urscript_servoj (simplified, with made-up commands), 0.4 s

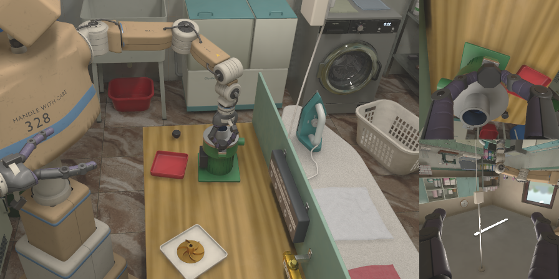R joints 40 65 0 118 -51 39 0, 363 -211 619, 23 97 -7, -97 24 4, 126, tips 0 -74 146, 0 74 147. L joints 88 47 -106 68 -74 5 163, 434 437 204, -1 0 -100, -64 -77 1, 29, tips 0 23 146, 0 -22 146. Torso joints 703. Base. Camera 926 -703 1226, -34 70 -63, 88 47 5
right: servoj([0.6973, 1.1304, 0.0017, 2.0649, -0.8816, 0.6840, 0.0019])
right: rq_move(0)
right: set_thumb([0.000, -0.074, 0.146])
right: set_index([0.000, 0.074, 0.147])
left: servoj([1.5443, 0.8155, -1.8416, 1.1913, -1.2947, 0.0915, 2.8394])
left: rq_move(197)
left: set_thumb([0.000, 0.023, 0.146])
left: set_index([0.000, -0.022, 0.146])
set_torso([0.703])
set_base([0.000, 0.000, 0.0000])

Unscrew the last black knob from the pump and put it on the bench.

right: servoj([0.6990, 1.1296, -0.0009, 2.0630, -0.8821, 0.6840, 0.0003])
left: servoj([1.5423, 0.8132, -1.8421, 1.1855, -1.2925, 0.0923, 2.8319])
left: rq_move(191)
left: set_thumb([0.000, 0.025, 0.146])
left: set_index([0.000, -0.026, 0.147])
set_base([0.000, 0.000, 0.0001])
